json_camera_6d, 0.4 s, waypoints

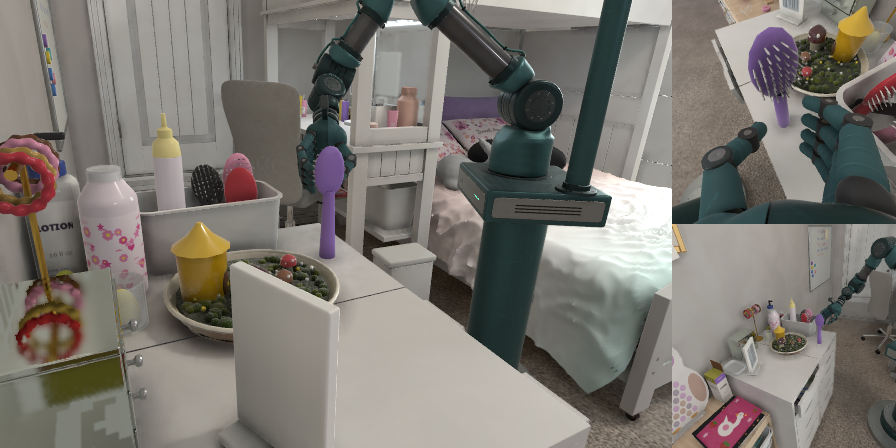R -21 -99 943, 1 83 -55, -100 0 -1, 42, tips 0 -31 144, 35 29 146, 12 29 147, -12 29 146, -35 28 147. Camera 384, 3 -94 -35
{"arm": {"position": [-0.021, -0.099, 0.943], "rotation": [0.003, -0.551, -0.835, -1.000, 0.005, -0.007], "gripper": 0.042, "thumb": [0.000, -0.031, 0.144], "index": [0.035, 0.029, 0.146], "middle": [0.012, 0.029, 0.147], "ring": [-0.012, 0.029, 0.146], "little": [-0.035, 0.028, 0.147]}}

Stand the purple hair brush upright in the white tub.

{"arm": {"position": [-0.008, -0.170, 0.909], "rotation": [-0.311, -0.459, -0.832, -0.887, -0.175, 0.428], "gripper": 0.042, "thumb": [0.000, -0.031, 0.144], "index": [0.035, 0.029, 0.146], "middle": [0.012, 0.029, 0.147], "ring": [-0.012, 0.028, 0.146], "little": [-0.035, 0.029, 0.147]}}
